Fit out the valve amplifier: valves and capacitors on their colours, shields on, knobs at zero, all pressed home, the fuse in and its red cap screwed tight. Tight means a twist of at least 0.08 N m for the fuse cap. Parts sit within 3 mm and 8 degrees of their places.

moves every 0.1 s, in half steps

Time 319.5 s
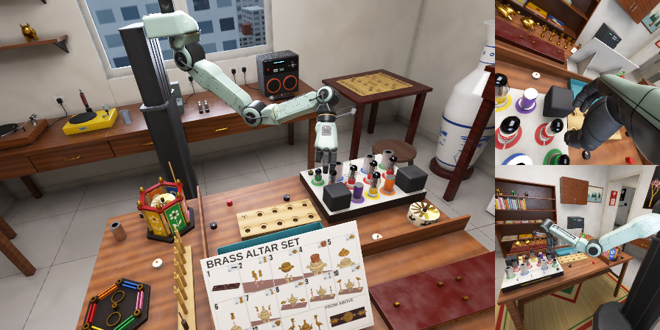C534 R563660463500600500472500404054t519520649i531593650m508593650r487548580e497631532

R425506422500522500500
R424504425498522501500
R424504429498520501500
R421504433500520500500
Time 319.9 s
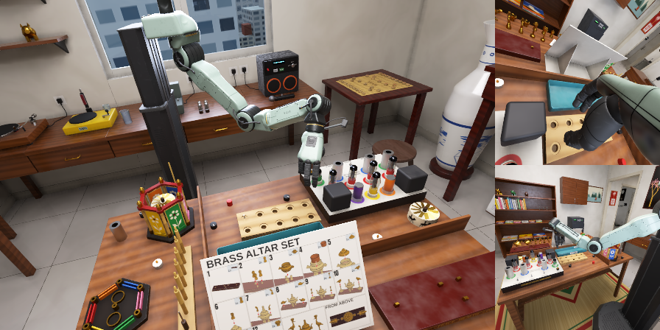C534 R545660446501600500457500410055t519520649i531593650m508593650r487548580e490632523

R419506437499522503500
R419504441499522503500
R417502446498522501500
R415502450498522501500
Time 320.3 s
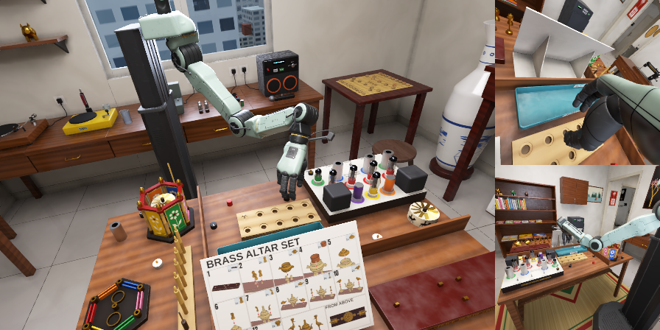C534 R525661432501600500442501419055t519520649i531593650m508593650r487548580e483633517

R410504450499522503500
R407506448501522502500
R403506450500520500500
R402504457500520500500
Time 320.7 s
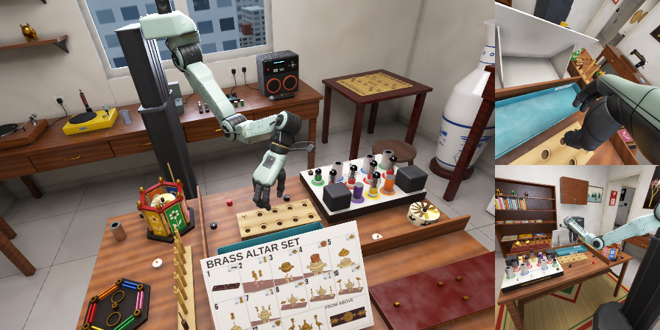C534 R504661421501600500429501429055t519520649i531593650m508593650r487548580e475634510

R403502463499522503500
R401502467499522503500
R400504469500522500500
R396504471500522500500
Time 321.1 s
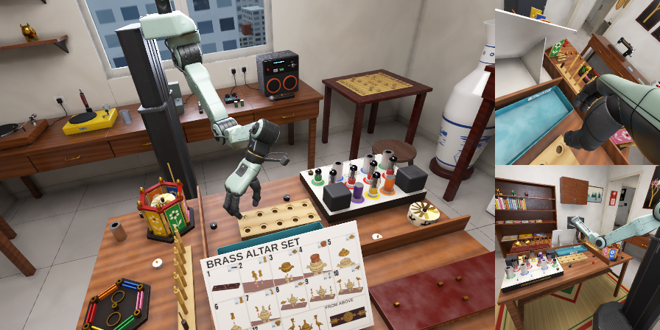C534 R481661413501600500418501442055t519520649i531593650m508593650r487548580e465635504

R397504476501522502500
R397504480499522503500
R397502485499522503500
R397502489500522500500
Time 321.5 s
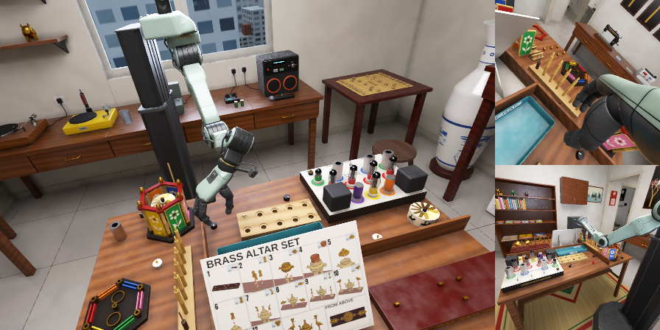C534 R457661409500600500410500457055t519520649i531593650m508593650r487548580e455636500

R396502492500522500500
R393504495501522502500
R394504500501522502500
R396504505499522503500
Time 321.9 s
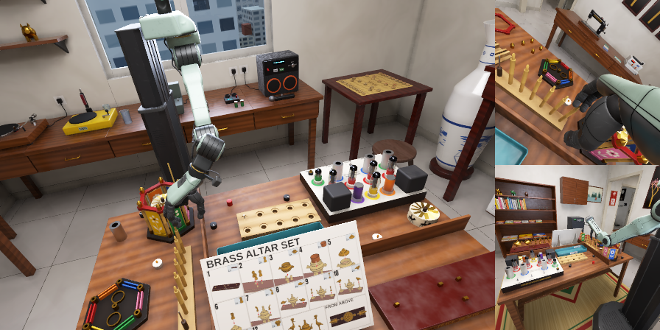C534 R433661408501600500404501473055t519520649i531593650m508593650r487548580e444636498

R396506508499524503500
R396508512501524502500
R395510515500522500500
R397512519500522500500
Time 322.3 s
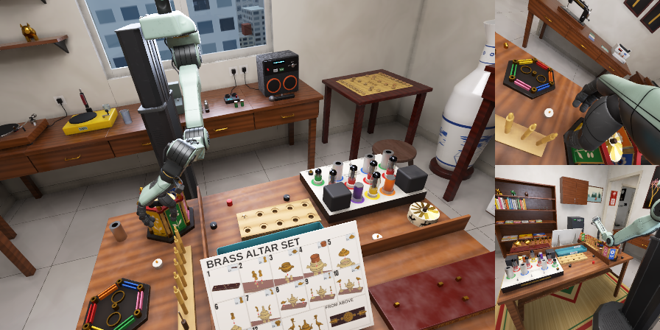C534 R409662410501600500400501491055t519520649i531593650m508593650r487548580e433637497

R398510525501522502500
R400512528501522502500
R401514532499522503500
R403522535499522503500
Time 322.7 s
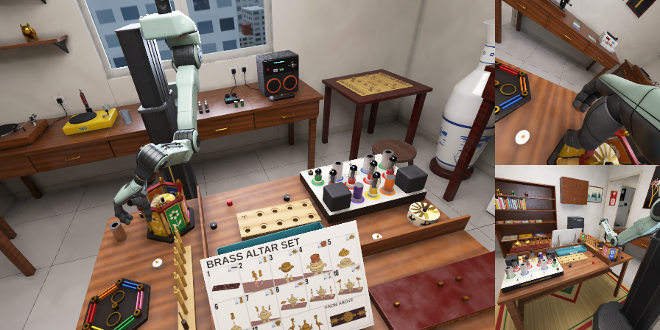C534 R385665416500600500400500508055t519520649i531593650m508593650r487548580e422639498

R407532538501522502500
R412540540500522500500
R415546540500520500500
R417548544501520502500
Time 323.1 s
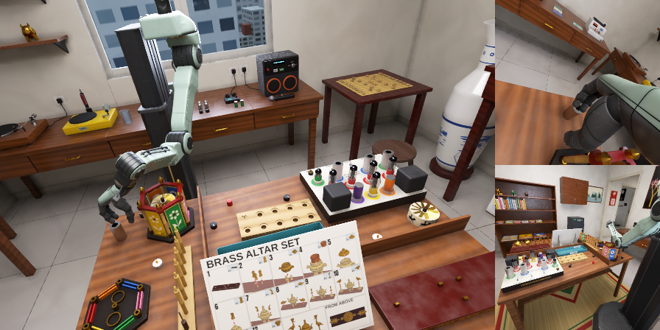C534 R365673425501600500403501524055t519520649i531593650m508593650r487548580e413642502

R421548547501520502500
R433542540501518502500
R452530530501512502500
R475518518499506503500
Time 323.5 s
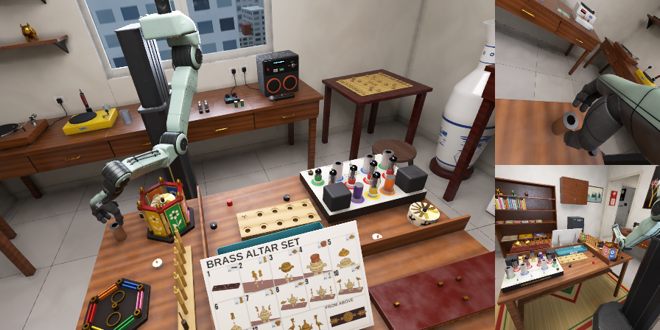C534 R349682434501600500407500537055t519520649i531593650m508593650r487548580e406644506

R493508508498502501500
R501502502
hold
hold
hold
